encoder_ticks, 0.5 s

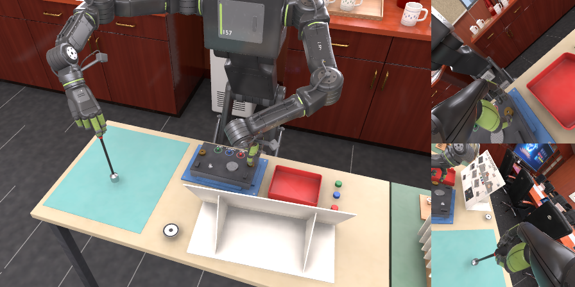R joints 101 46 -106 62 126 -58 -44, 614 -290 1060, -1 1 -100, 63 78 0, 13, tips 15 32 124, 23 59 125, 6 62 125, -10 43 56, -22 42 51. L joints 75 23 -92 71 104 -105 -136, 429 144 887, 0 0 -100, 99 -11 0, 30, tips 15 -24 124, 24 -70 125, 6 -70 125, -10 -40 66, -22 -39 59. Torso joints 472. Base. Camera 1281 319 1789, -68 -24 -69, -32 95 -2
3200,2574,844,2756,3479,1383,1548,13,15,32,124,23,59,125,6,62,125,-10,43,56,-22,42,51,2896,2311,1001,2861,3235,854,505,30,15,-24,124,24,-70,125,6,-70,125,-10,-40,66,-22,-39,59,472,0,0,2048

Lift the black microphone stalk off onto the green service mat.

3180,2586,829,2763,3454,1441,1596,0,15,33,124,23,58,125,6,62,124,-11,43,55,-21,41,51,2894,2283,993,2846,3219,849,474,30,15,-24,124,24,-69,125,6,-70,125,-10,-40,66,-22,-39,59,472,0,0,2048
